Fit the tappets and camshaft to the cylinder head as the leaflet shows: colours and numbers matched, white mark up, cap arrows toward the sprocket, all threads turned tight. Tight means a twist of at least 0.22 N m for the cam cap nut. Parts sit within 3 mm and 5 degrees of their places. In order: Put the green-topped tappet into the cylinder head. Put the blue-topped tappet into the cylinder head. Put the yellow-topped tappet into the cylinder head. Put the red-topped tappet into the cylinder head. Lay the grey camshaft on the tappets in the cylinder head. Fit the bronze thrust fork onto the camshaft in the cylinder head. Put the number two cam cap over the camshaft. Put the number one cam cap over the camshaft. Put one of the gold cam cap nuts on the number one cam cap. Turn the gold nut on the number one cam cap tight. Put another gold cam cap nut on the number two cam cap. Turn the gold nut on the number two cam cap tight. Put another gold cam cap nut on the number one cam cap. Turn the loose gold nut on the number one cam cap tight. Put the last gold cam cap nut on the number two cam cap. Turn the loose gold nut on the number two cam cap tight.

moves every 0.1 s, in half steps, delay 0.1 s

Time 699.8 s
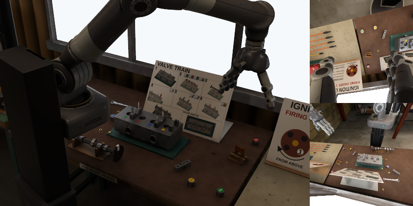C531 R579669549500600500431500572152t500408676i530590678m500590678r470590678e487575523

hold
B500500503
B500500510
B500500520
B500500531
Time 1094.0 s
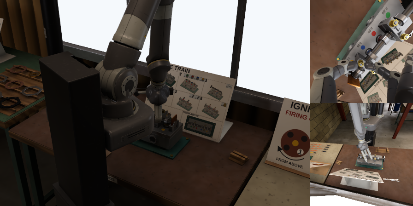C531 R500733614499599517494483598015t500480658i530625657m500518660r470625657e501569578

R499500502500482500500
R500500500500482500500m500495500
R500500500500494500500t500499500m500495500
Rm500495500
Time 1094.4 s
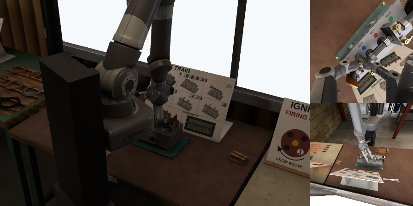C531 R500732614497599517485483597007t500482658i530625657m500513661r470625657e501569578

R500500500500502500500t500502498m500495497r500498501
Rt500504498i500498502r500496503
Rt500505498i500497502m500496497r500496504
R500500500500524500500i500497503r500497503
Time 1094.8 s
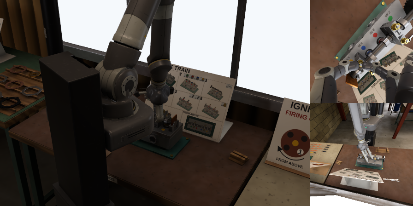C531 R500732614497599517485483597006t500483658i530623659m500512660r470622659e501569578

R500500500500558500500m500494497r500496504
R500500500500556500500t500505498i500495504m500493497r500498501
R500500500500528500500i500497503m500492496r500501499
hold
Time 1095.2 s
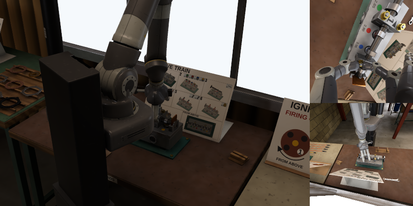C531 R500732614503599517519483597006t500483658i530619662m500512660r470616664e500568579

Rt500506497i500497502m500491495r500503498
Rt500507497i500499501m500490495r500502498
R500502500500502500500t500507496i500498501m500489494
R500502500500504500500i500498501m500488493
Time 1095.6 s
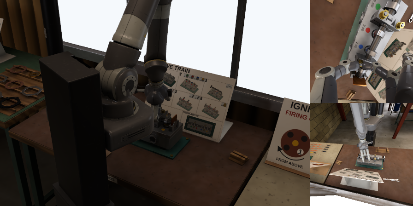C531 R500732614503599517520483597006t500483658i530616664m500512660r470618663e500568579

R502500501500506500500t500508496i500499501m500487493r500496503
R502500501500506500500i500496503r500494504
Rt500509495m500486492
R502502501500504500500i500499500r500496503
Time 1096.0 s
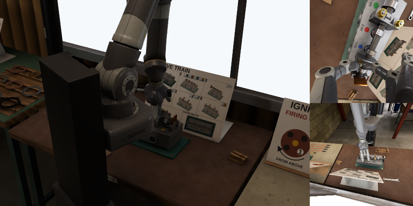C531 R500732614504599517522483596006t500483658i530613667m500512660r470613666e499568579

R502502501500506500500t500510495i500499500m500485491r500498502
R502502501500506500500t500510494i500498501m500484490r500498502e500502500
R502502501500504500500t500511494i500496502m500483490r500498501e500502500
R502502501500504500500i500497502r500499500e502502501
